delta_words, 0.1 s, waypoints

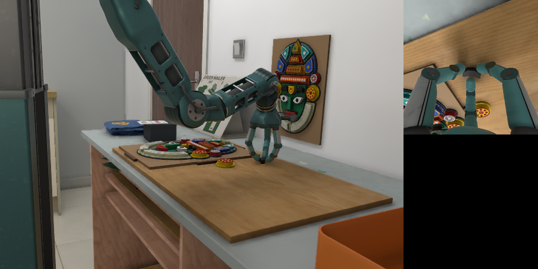R 202 267 1098, 0 100 0, -34 0 -94, 25, tips 0 -21 152, 18 11 152, -18 10 152. Base. Camera 302, 1 18 98, 100 -3 0

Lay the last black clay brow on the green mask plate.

R down 2 tipaway 0 close 11t500507500i495497500m505497500 B500500500
